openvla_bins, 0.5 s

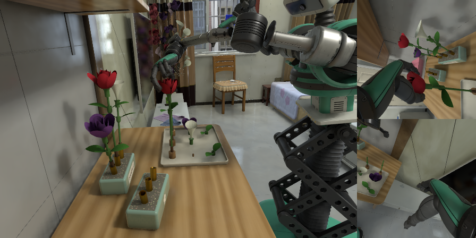R 238 -384 1183, 4 94 34, -98 -2 19, 96, tips 15 -12 123, 21 106 124, 4 106 125, -13 107 122, -28 104 102. L -45 -112 838, 24 94 -23, 75 -3 66, 54, tips 13 -9 124, 23 -74 125, 6 -82 125, -10 -43 56, -22 -42 51. Base. Camera 472, -4 -94 -34

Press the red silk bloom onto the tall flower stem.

128 128 128 128 128 128 255 128 128 128 128 128 128 128 128 128 128 128 128 128 128 128 128 126 127 128 128 128 104 128 128 128 128 128 128 128 128 128 128 128 128 128 128 128 128 128 128
